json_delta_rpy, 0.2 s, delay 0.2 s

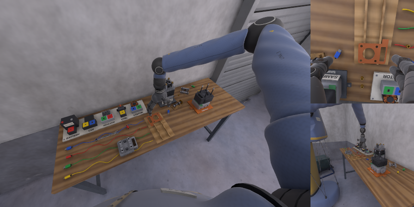R 702 -74 122, -1 -1 -100, -37 93 -1, 143, tips 0 -83 177, 15 82 178, -15 82 178. Base. Head -4 47. Camera 137 -10 807, 67 -4 -74, -6 -100 0

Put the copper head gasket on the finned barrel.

{"arm": {"position": {"x": -2.9, "y": 10.7, "z": -25.4}}}
